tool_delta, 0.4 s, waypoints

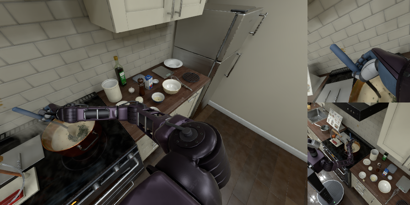R -525 404 273, -84 42 -35, -42 -8 91, 13, tips 12 25 104, 18 50 105, 3 49 105, -11 47 102, -23 47 91. Base. Camera 651, 0 74 67, 100 0 0

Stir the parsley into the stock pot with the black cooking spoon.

R484531508500497496487t501522492i499488495m500492496r500498499l500500500 B500500500
